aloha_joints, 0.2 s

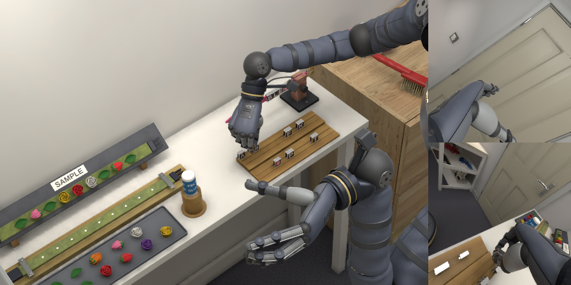R joints 26 38 -29 92 71 -72 -47, 516 -205 89, 0 0 -100, 37 93 0, 0, tips 15 35 124, 16 56 125, 7 44 64, -10 41 57, -22 41 51. L joints 42 26 10 137 -11 -95 107, 500 419 610, 100 -1 8, -1 -100 6, 96, tips 15 12 123, 21 -106 124, 4 -106 125, -13 -107 122, -28 -104 102. Torso joints 807. Base. Camera 466 1083 1486, 8 -68 -73, -100 -2 -9
[0.734, 0.461, 0.177, 2.395, -0.192, -1.656, 1.859, 1.00, 0.015, 0.012, 0.123, 0.021, -0.106, 0.124, 0.004, -0.106, 0.125, -0.013, -0.107, 0.122, -0.028, -0.104, 0.102, 0.459, 0.662, -0.511, 1.598, 1.240, -1.249, -0.822, 0.00, 0.015, 0.035, 0.124, 0.016, 0.056, 0.125, 0.007, 0.044, 0.064, -0.010, 0.041, 0.057, -0.022, 0.041, 0.051, 0.807, 0.000, 0.000, 0.000]

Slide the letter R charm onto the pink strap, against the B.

[0.733, 0.461, 0.178, 2.395, -0.192, -1.655, 1.859, 1.00, 0.015, 0.012, 0.123, 0.021, -0.106, 0.124, 0.004, -0.106, 0.125, -0.013, -0.107, 0.122, -0.028, -0.104, 0.102, 0.383, 0.666, -0.466, 1.698, 1.018, -1.147, -0.431, 0.00, 0.017, 0.044, 0.121, 0.018, 0.046, 0.122, 0.007, 0.044, 0.063, -0.010, 0.042, 0.056, -0.022, 0.042, 0.051, 0.807, 0.000, 0.000, 0.000]
